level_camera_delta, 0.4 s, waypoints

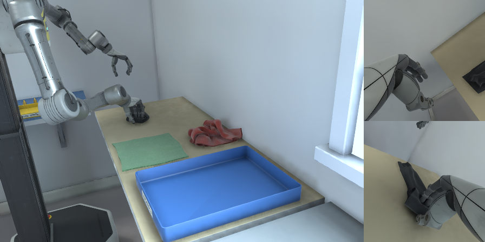R -266 549 1466, 9 97 23, 36 -25 90, 31, tips 15 27 134, 25 75 135, 6 75 136, -11 75 131. L -366 393 1795, 0 100 0, -94 0 -35, 50, tips 13 -17 134, 25 -84 135, 6 -84 136, -11 -84 131. Base. Camera 571, -2 37 93, 100 6 0

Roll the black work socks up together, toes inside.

R500502500500500500488t501505500i500492500m500492500r500494500 L500500500500500500499t500501500i500499500m500500500r500501500 B500500500
